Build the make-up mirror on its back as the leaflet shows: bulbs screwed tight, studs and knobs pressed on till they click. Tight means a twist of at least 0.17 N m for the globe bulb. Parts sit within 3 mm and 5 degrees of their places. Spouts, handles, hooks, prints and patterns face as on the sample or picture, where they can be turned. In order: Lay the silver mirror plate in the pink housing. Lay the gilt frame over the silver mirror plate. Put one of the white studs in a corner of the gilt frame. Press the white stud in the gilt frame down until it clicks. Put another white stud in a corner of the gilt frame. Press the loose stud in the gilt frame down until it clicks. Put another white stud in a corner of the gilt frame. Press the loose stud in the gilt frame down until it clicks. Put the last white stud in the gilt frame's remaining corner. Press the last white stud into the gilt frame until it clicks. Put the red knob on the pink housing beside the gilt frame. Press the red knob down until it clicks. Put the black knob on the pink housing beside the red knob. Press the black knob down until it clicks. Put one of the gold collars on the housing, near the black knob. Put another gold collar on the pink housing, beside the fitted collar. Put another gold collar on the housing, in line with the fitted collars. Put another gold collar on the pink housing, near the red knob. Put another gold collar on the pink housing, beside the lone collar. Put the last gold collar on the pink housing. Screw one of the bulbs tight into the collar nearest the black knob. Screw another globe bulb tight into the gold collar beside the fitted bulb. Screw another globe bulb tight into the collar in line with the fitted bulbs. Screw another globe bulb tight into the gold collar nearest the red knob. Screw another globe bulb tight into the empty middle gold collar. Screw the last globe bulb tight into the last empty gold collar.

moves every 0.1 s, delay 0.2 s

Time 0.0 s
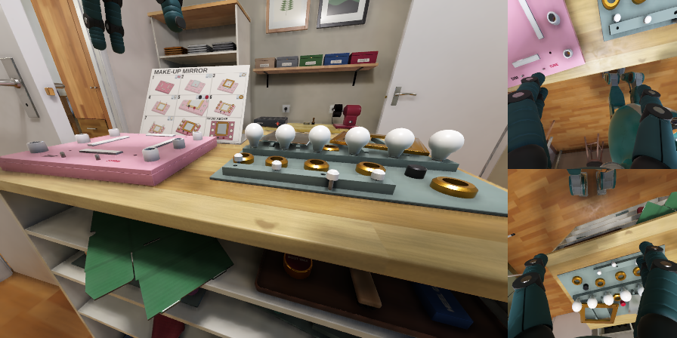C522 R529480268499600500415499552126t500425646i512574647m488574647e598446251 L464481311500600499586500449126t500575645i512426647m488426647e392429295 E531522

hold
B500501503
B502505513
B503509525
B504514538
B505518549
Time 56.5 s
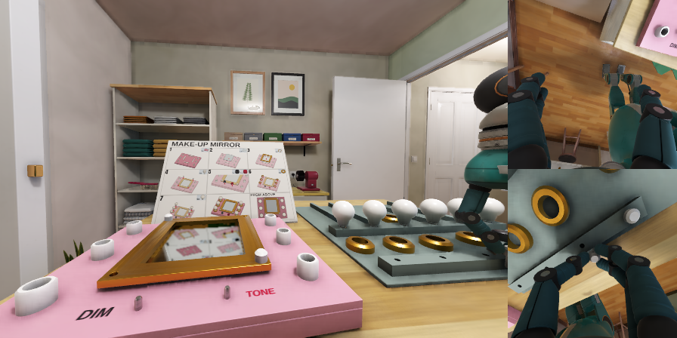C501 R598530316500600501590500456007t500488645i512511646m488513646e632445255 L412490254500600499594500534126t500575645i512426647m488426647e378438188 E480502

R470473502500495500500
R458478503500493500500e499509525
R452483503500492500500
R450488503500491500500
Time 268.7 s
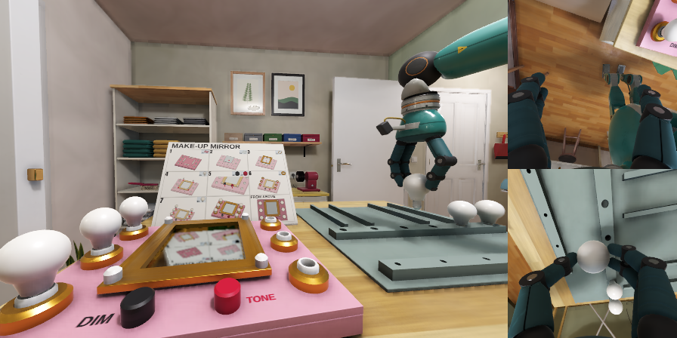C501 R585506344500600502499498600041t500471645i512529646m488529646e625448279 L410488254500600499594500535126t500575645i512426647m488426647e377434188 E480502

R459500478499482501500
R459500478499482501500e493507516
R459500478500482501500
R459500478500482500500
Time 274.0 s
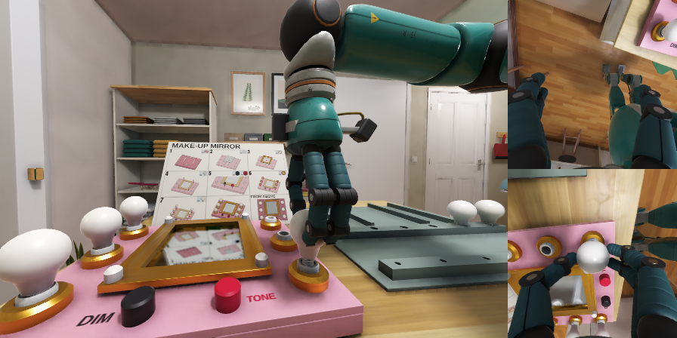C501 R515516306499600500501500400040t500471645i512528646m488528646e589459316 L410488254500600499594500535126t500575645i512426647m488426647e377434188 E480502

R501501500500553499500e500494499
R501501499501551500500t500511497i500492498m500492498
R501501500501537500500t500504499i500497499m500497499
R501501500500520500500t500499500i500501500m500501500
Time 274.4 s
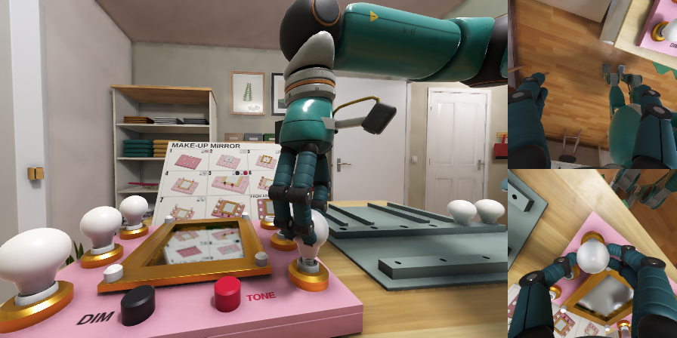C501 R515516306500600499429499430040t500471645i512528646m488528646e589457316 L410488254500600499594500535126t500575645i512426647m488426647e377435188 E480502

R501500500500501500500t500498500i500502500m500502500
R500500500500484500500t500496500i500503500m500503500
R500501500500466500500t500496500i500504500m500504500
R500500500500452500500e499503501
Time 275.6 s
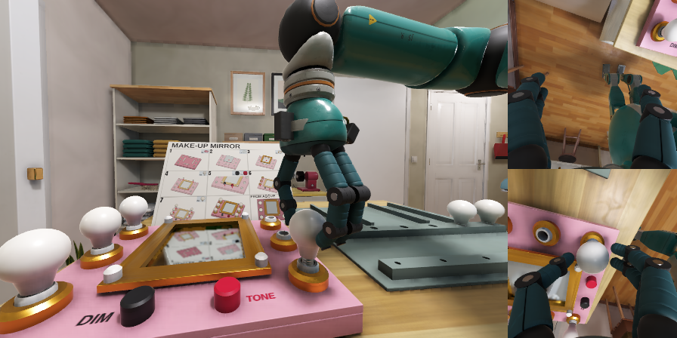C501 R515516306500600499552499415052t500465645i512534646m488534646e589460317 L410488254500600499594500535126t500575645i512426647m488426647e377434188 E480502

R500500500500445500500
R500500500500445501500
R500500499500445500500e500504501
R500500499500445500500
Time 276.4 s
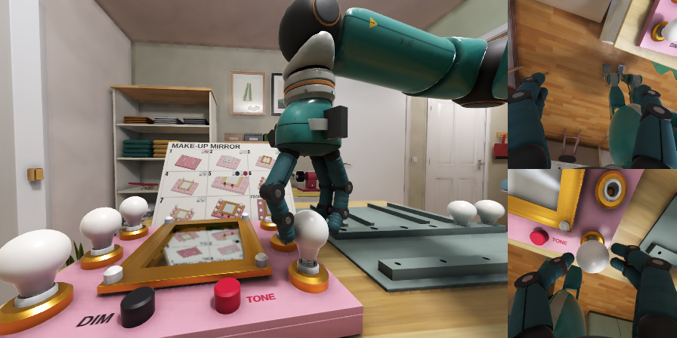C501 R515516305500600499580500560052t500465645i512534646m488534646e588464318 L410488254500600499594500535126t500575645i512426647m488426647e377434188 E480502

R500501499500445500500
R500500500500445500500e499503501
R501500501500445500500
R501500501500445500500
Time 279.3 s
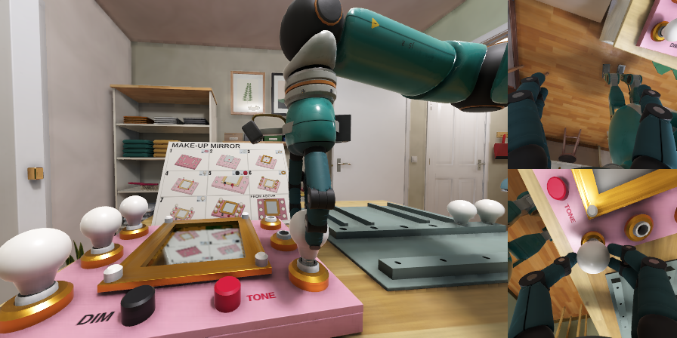C501 R515516305500600500522500597040t500471645i512528646m488529646e588466318 L410488254500600499594500535126t500575645i512426647m488426647e377434188 E480502

R501500500500555499500
R501500500500555500500
R501500500500555500500e501493498
R501500500500555499500
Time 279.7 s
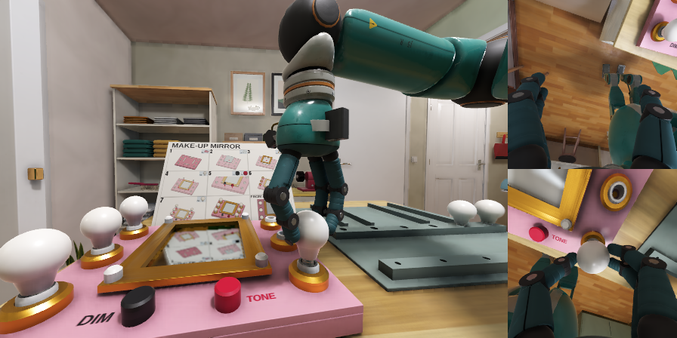C501 R515517305500600500587500549040t500471645i512528646m488528646e588464318 L410488255500600499594500535126t500575645i512426647m488426647e377434188 E480502

R501500500500555499500
R501500500500555499500
R501500500500554499500
R501500500501554499500e501492499
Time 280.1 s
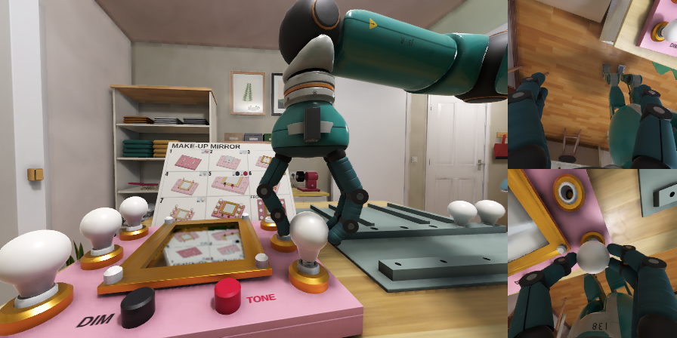C501 R515517306500600499595500469040t500471645i512528646m488528646e589463317 L410488254500600499594500535126t500575645i512426647m488426647e378434188 E480502

R501500500501555499500
R501500500500555500500
R501500500500555500500
R501500500500555500500
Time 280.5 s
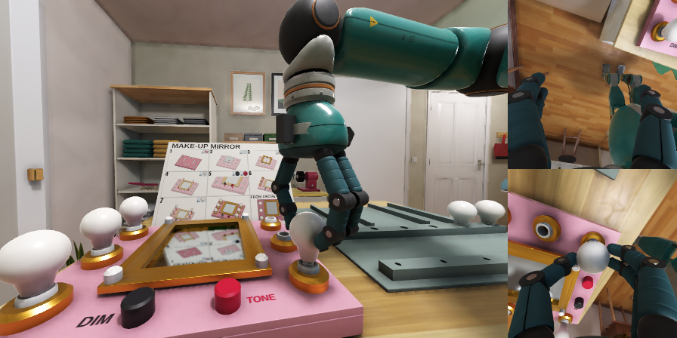C501 R515517306500600500542500409040t500471645i512528646m488528646e589460317 L410488254500600499594500535126t500575645i512426647m488426647e378434188 E480502

R501500499500554499500
R501500499500554499500e500493499
R501500499500555500500
R501500499500552500500t500511497i500492498m500492498
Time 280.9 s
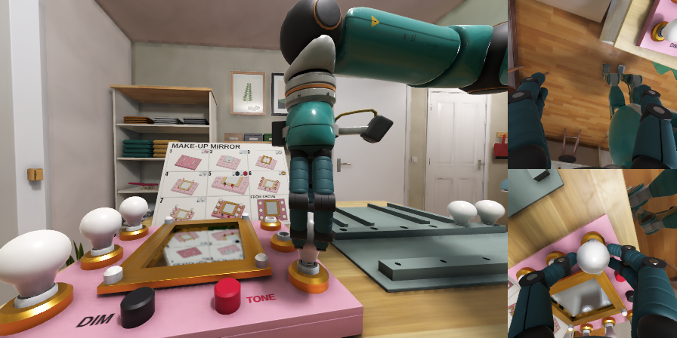C501 R515517306500600500463500407040t500471645i512528646m488528646e589459317 L410488254500600499594500535126t500575645i512426647m488426647e377434188 E480502

R501500500500537500500t500504499i500497499m500497499
R500500500500520500500t500499500i500501500m500501500
R500500500500501500500t500498500i500502500m500502500
R500500500500484500500t500497500i500503500m500503500
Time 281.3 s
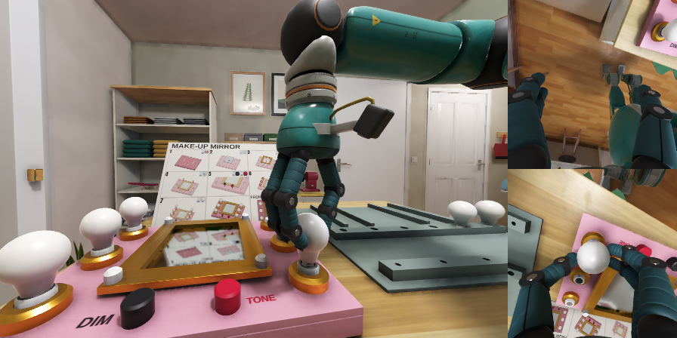C501 R515517306500600500414500448042t500471645i512529646m488529646e589458316 L410489254500600499594500535126t500575645i512426647m488426647e378434188 E480502

R500500500499466500500t500496500i500504500m500504500
R500500500499452500500i500503500e500500500
R499500500500446501500t500497500 Le499503501
R499500500500445501500
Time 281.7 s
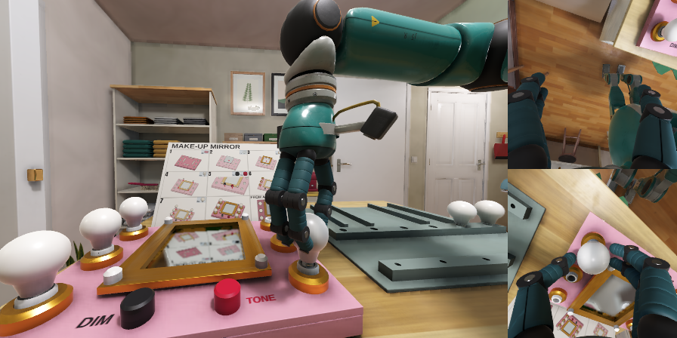C501 R515517306500600499436500423049t500467645i512533646m488533647e589459316 L410489254500600499594500535126t500575645i512426647m488426647e378434188 E480502

R500501500500445500500
R499498501500445500500e499501501
R500500500500445500500
R500500499500445501500
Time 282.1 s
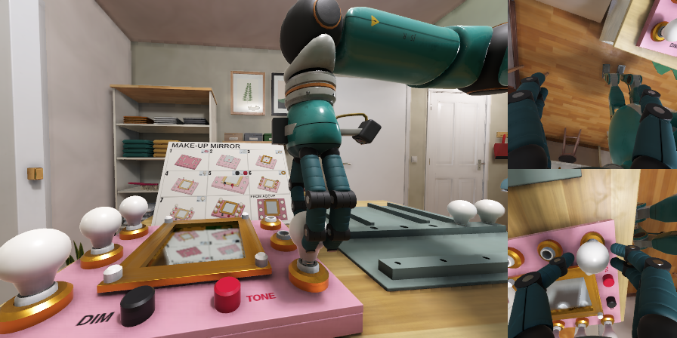C501 R515517306500600500513500401052t500465645i512534646m488534646e589460317 L410488254500600499594500535126t500575645i512426647m488426647e377434188 E480502

R500501499500445500500
R499500500500445500500
R499500500499445500500e499502501
R500500500499445500500
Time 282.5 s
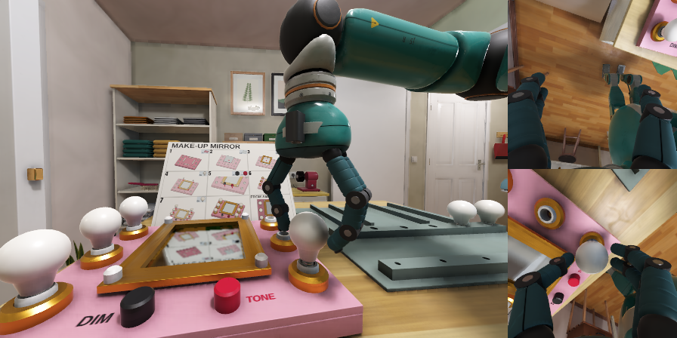C501 R515517305500600500582500443052t500465645i512534646m488534646e589462317 L410488254500600499594500535126t500575645i512426647m488426647e377434188 E480502

R500500499500445501500
R500500499500445501500
R500500500500445500500e500504501
R500500500500445500500
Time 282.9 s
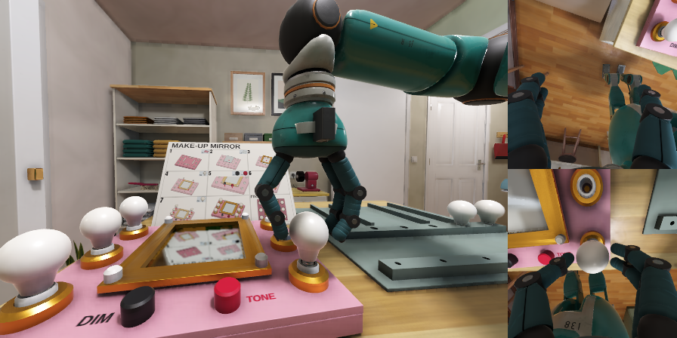C501 R515517305500600500598500522052t500465645i512534646m488534646e589463317 L410488254500600499594500535126t500575645i512426647m488426647e377434188 E480502

R501500500500445500500
R501500499500445500500e501502500
R500500500500445501500
R500500500499445501500
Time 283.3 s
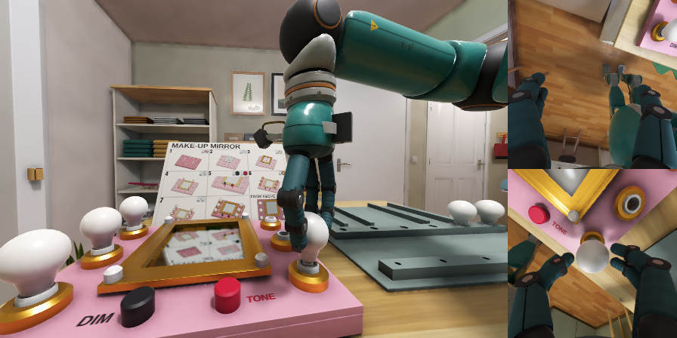C501 R515517305500600500550500587052t500465645i512534646m488534646e588466318 L410488254500600499594500535126t500575645i512426647m488426647e377434188 E480502

R500500500499445500500
R501500500500445500500e499502500
R501500501500445500500
R500500501500445500500
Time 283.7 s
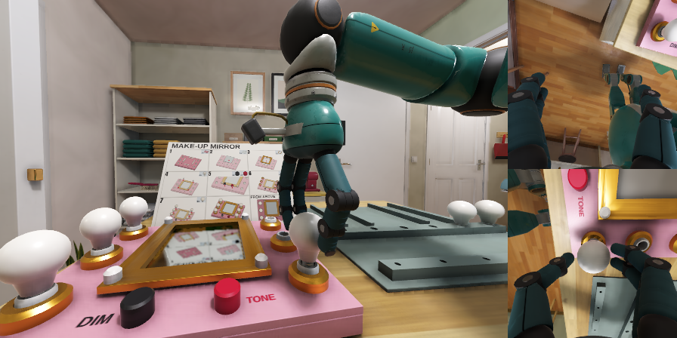C501 R515517305500600499470500595052t500465645i512534646m488534646e589468318 L410488254500600499594500535126t500575645i512426647m488426647e377434188 E480502

R500500500500445500500
R500500500500445501500
R500500500500451500500e501503501
R500500500500460500500t500504500i500496500m500496500
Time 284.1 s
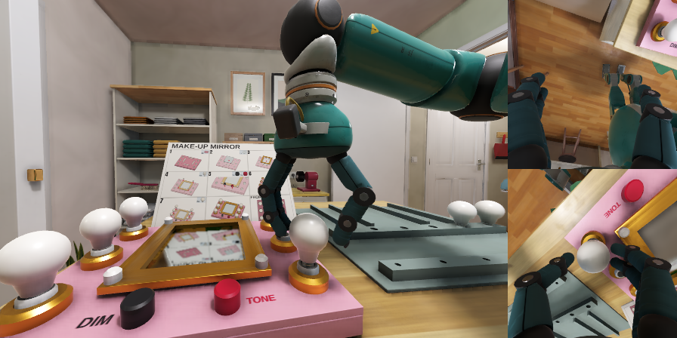C501 R515517305500600500409500542052t500465645i512534646m488534646e588470318 L410489254500600499594500535126t500575645i512426647m488426647e377434188 E480502

R500500500500478500500t500511500i500490500m500489500
R500500500500496500500t500503500i500498500m500497500
Rt500501500
Rt500504499i500497499m500496499
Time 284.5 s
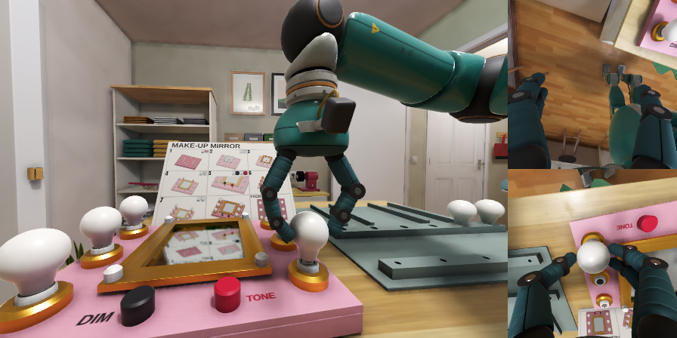C501 R515517305500600500400500497042t500470645i512529646m488529647e588470318 L410488254500600499594500535126t500575645i512426647m488426647e377435188 E480502

Rt500511498i500492499m500491498
Rt500515496i500488498m500487497
R500500500500503500500
R500500500500520500500t500514496i500488497m500487497
R500500500500538500500e501495499
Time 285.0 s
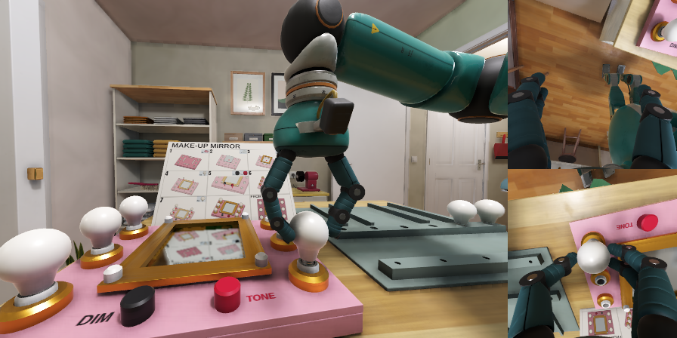C501 R515517305500600500400500499041t500471645i512529646m488529646e588470318 L410488254500600499594500535126t500575645i512426647m488426647e377434188 E480502

R500500500500548500500
R500500500500552500500
R500500500500554500500
R500500500500555499500e500494500
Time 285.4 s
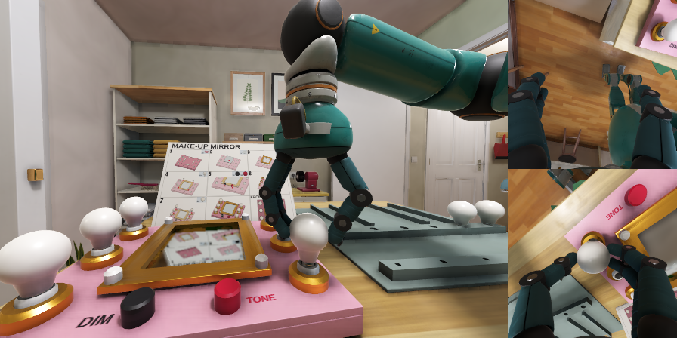C501 R515517305500600500416500554040t500471645i512528646m488529646e589469318 L410488254500600499594500535126t500575645i512426647m488426647e377434188 E480502

R500500500500555499500
R500500500500555500500
R500500500501555500500
R500500500501555500500e501493499
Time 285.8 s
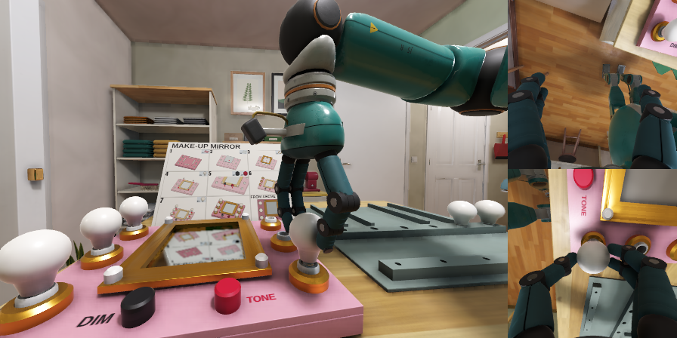C501 R515517305500600499482501598040t500471645i512528646m488529646e588467318 L410488254500600499594500535126t500575645i512426647m488426647e377434188 E480502

R500500500500555500500
R501500501500555500500
R501500501500554499500
R501500500500555499500e500495500
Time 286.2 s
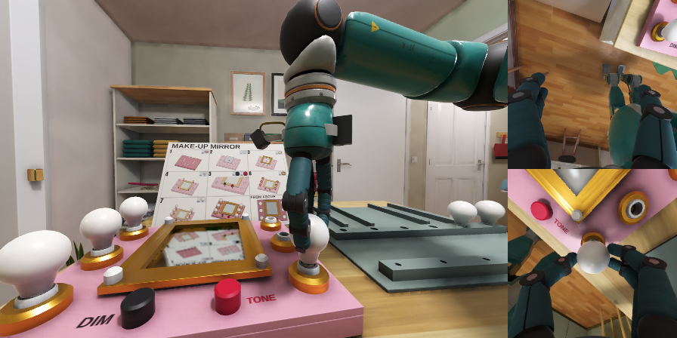C501 R515518305499600500560501580040t500471645i512528646m488528646e589466318 L410489254500600499594500535126t500575645i512426647m488426647e377434188 E480502

R501500500500555499500
R501500500500555500500
R501500500500554500500t500515496i500490498m500489498
R501500500500554499500e500493499
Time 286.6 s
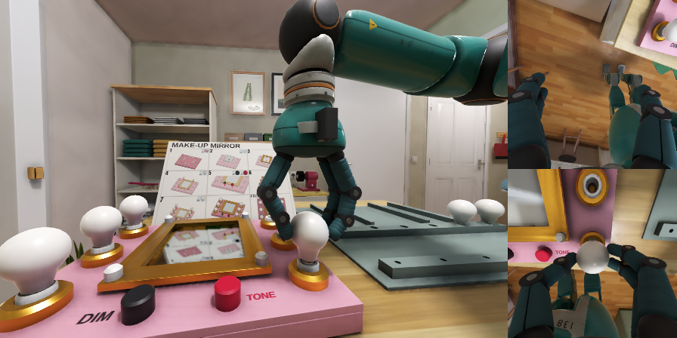C501 R517520304500600500600500510040t500471645i512528646m488528646e591466316 L412491254500600499594500534126t500575645i512426647m488426647e379437187 E480502

R501500500500555499500
R501501500500555499500
R501501500500555499500
R501500500500555499500
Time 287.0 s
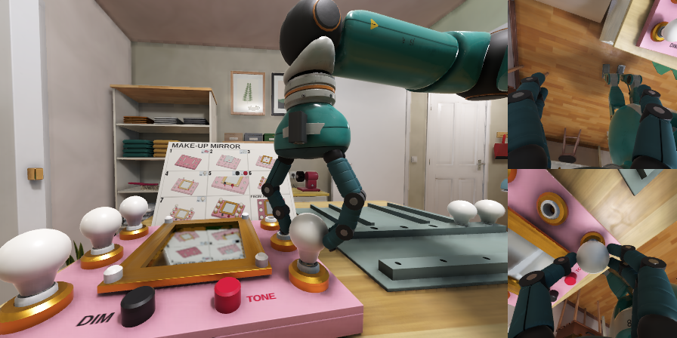C501 R515517306499600500575500434040t500471645i512528646m488528647e589462317 L410488254500600499594500535126t500575645i512426647m488426647e377434188 E480502

R501500500500555500500e501493498
R501501500500555500500
R501501500500554499500
R501500500500554499500
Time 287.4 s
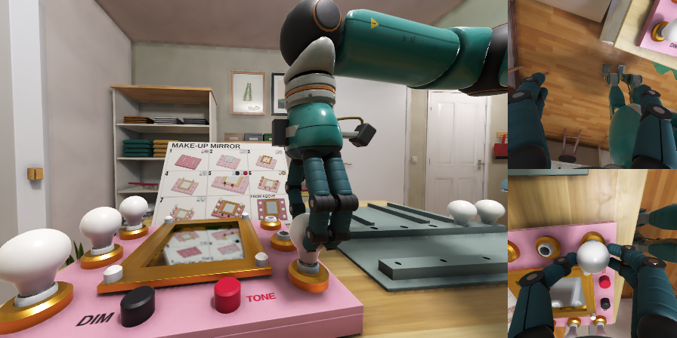C501 R515517306499600500502500400040t500471645i512528646m488528647e589460317 L410488254500600499594500535126t500575645i512426647m488426647e377434188 E480502

R501501499500555500500
R501501499500552500500t500511497i500492498m500491498e501493498
R501500500500537499500t500504499i500497499m500497499
R501500500500520499500t500499500i500501500m500501500
